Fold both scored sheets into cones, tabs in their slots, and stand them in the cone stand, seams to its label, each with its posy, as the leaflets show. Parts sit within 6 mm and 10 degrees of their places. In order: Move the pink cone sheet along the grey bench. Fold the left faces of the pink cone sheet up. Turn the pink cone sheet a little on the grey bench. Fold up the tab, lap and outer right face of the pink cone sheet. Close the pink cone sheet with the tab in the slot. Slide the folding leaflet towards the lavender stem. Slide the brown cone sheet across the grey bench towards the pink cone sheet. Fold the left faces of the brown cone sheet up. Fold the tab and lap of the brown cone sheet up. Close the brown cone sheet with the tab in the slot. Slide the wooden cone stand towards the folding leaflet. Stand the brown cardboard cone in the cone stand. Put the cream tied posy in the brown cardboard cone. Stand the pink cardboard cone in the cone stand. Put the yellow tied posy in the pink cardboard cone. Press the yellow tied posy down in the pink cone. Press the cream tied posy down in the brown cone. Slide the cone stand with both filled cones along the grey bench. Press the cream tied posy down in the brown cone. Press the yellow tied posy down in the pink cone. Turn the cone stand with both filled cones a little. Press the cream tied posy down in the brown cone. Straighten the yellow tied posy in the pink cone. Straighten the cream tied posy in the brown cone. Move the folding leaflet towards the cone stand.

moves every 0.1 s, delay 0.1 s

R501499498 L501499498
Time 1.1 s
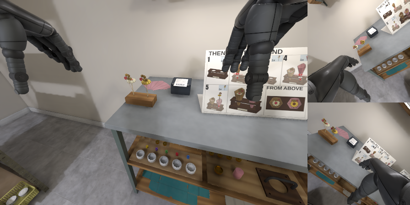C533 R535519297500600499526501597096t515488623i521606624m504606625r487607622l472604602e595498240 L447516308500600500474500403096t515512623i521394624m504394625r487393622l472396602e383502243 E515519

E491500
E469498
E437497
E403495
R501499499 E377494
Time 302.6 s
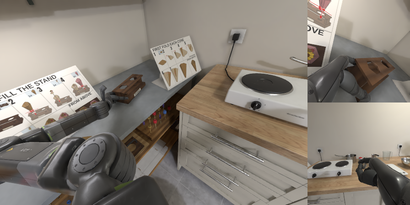C538 R626543219494564576584462539000t532578595i529610621m505540564r490537559l478538554e579571118 L436600404558540571577500436096t515512623i523397625m507394626r490459566l479461560e390566288 E560535

Li501498499
Li501497499
hold
Li501498500
hold
Li501500500
hold
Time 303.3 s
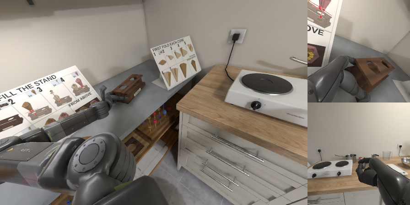C538 R626543219494564577584462539000t532578595i529610621m505540564r490537559l478538554e579571118 L436600404558540571577500436096t515512623i524394624m507394626r490459566l479461560e390566288 E560535

hold
hold
hold
hold
hold
hold
hold
hold
hold
Li501500500
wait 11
L500498498
L497496495
L495491493
L495485492e497474494
L496477494i500499500e497460497
L498469498i499499500e500455501
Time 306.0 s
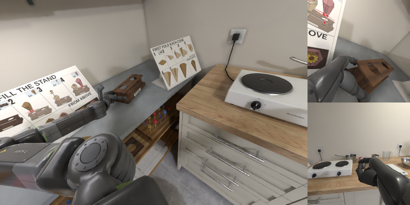C538 R626543219494564577584462539000t532578595i529610621m505540564r490537559l478538554e579571118 L434595401558540571577500436096t515512623i525395625m507394626r490459566l479461560e389557286 E560535

L500471500e501463501
L502484501e501481501
Le500495500
hold
hold
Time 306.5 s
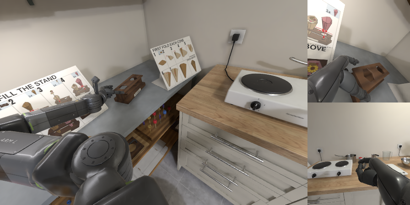C538 R626543219494564577584462539000t532578595i529610621m505540564r490537559l478538554e579571118 L434587401558540570577500436096t515512623i523396625m507394626r490459566l479461560e390547286 E560535

hold
R501499500 L500498500
R501494500e500496500 L500494500e498500498
R500487500e499491501 L500488500e496501497
R500481500e498485501 L500482500e494502496
R500477500500500499500e498481502 L500478499500500500500e493499496
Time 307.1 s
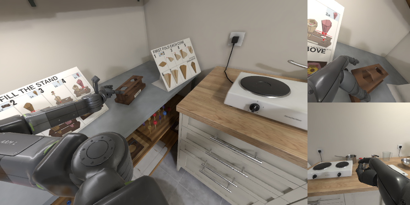C538 R627542220494564577584461539000t532578595i529610621m505540564r490537559l478538554e581572120 L436587402558540571577500436096t515512623i523396625m507394626r490459566l479461560e390551286 E560535

R501473500e500478503 L501473500e493495497
R501472500500500500500e501477504 L502472500e494492499
R502474501e500478503 L502473501e495490500
R502476501e499478502 L502475501e496490500
R502478501e499479501 L501477501e496489500
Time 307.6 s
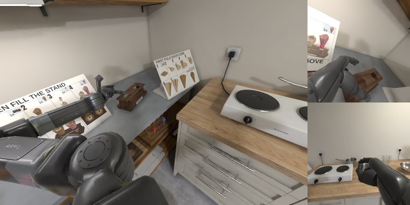C536 R633542223494564577584461539000t532578595i529610621m505540564r490537559l478538554e586573125 L442586405559540570577500436096t515512623i523396625m507394626r490459566l479461560e393560289 E560535

R502480500e498480501 L501479500e497490500
R502479500e498480501 L501478500e497489500
R502478500e498479501 L501478500e498488500
R502479501e499478501 L502477501e498487500
R502481501e498480500 L502480501e499488500
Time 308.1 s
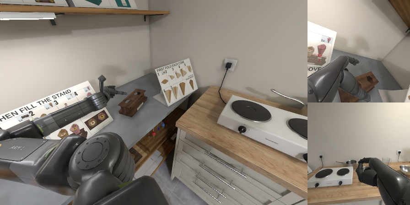C536 R637543225495564577584461539000t532578595i529610621m505540564r490537559l478538554e590575128 L445587407559540570577500436096t515512623i523396625m507394626r490459566l479461560e395566292 E560535

R501480501e499479501 L501478501e499488500
R501480501e499480501 L501479500e499488499
R502481501e499481501 L501479500e500488499
R502479500500500501500e499479501 L502479500e500488499
R502479500e499478501 L502478500e501488499
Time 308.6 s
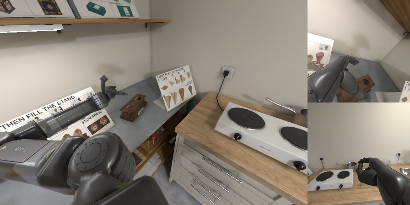C535 R639544226494564577584461539000t532578595i529610621m505540564r490537559l478538554e592576130 L448588408559540570577500436096t515512623i523396625m507394626r490459566l479461560e397572293 E560535

R502483501e498480499 L501482500e502490499
R502488501e498485499 L501487501e502495498
L501494501e502502498
R501498500 Le501504498
hold
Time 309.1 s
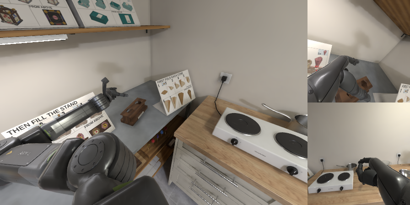C535 R640547226494564577584462539000t532578595i529610621m505540564r490537559l478538554e591577130 L448590409559540570577500436096t515512623i523396625m507394626r490459566l479461560e399577293 E560535

L501498500
hold
hold
hold
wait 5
L512497495495503501500
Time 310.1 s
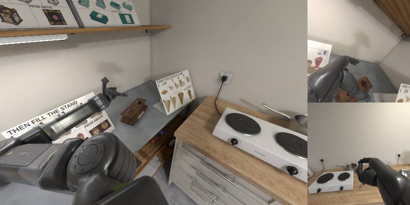C535 R640546226494564577584462539000t532578595i529610621m505540564r490537559l478538554e591577130 L448590409559540570577500436096t515512623i523396625m507394626r490459566l479461560e399577293 E560535

L524495489490506501500
L536494483487508501500
L543493479487509500500
L548493477487509500500
L549493477487509501500
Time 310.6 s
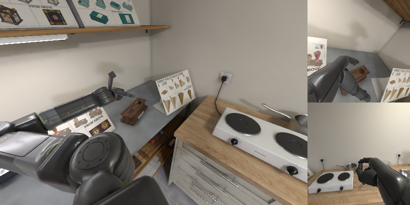C535 R640546226494564577584462539000t532578595i529610621m505540564r490537559l478538554e591577130 L465588399566553553568487428096t515512623i523396625m507394626r490459566l479461560e398563299 E560535

L549493477487509501500
L549493477487509501500
Re500500500 L549493477487509500500e512490532
L549493478487508500500e514495534
L549493477487508500500
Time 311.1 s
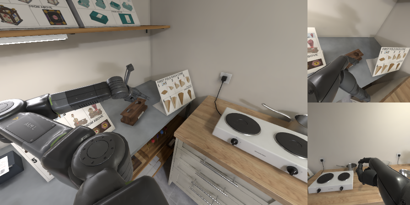C535 R639546226494564577584462539000t532578595i529610621m505540564r490537559l478538554e591577130 L490585386572563530558471424096t515512623i523396625m507394626r490459566l479461560e402555314 E560535

L550494477487509501500
L549494477487509501500
L550493477487509500500
L549494478487508500500
L547494479487509500500
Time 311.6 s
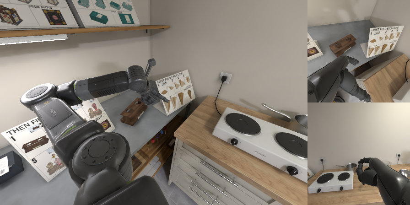C535 R639546226494564577584462539000t532578595i529610621m505540564r490537559l478538554e591577130 L514582373573568504547454425096t515512623i523396625m507394626r490459566l479461560e416553334 E560535

L542495481487509501500
L535496484487509501500
L528496488488508500500
L521497491488508500500
L511498495
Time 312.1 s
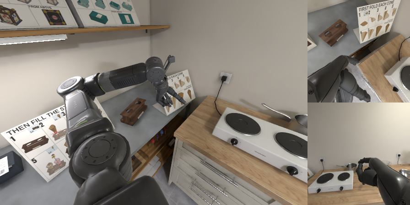C535 R639546226494564577584462539000t532578595i529610621m505540564r490537559l478538554e591577129 L530581364571567478537438430096t515512623i523396625m507394626r490459566l479461560e430554347 E560535

L504499498497502500500
L500499500
hold
hold
hold
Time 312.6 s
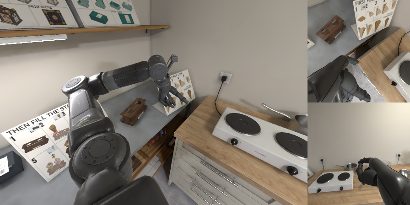C535 R639546226494564577584462539000t532578595i529610621m505540564r490537559l478538554e591577129 L531580364571566475535436431096t515512623i523396625m507394626r490459566l479461560e431554347 E560535

hold
Rt500496505i499499500m500500502
Rt498479519i498498501m500499518r500501501
Rt492447531i496497502m500519549r500500502l500500501
Rt487426524i496495503m500549556r500501505l501501503
Rt486434509i497497502m501560539r500501504l501500503
Rt490463499m501541513r500502505
